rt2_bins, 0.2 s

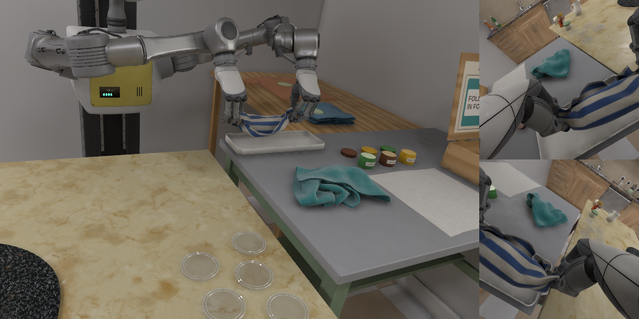R 566 214 897, -19 10 -98, 97 -10 -20, 0, tips 17 40 135, 25 53 135, 6 53 135, -11 52 132. L 588 422 896, -20 -7 -98, -97 11 20, 0, tips 16 -38 135, 26 -52 135, 7 -56 137, -11 -52 132. Base. Camera 1417 -285 1245, -76 48 -44, 48 87 13

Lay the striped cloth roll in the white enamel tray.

0 115 153 128 129 132 128 255 128 128 128 128 128 128 128 128 128 128 128 128 115 153 128 128 131 130 255 128 128 128 128 128 128 128 128 128 128 128 128 128 128 128
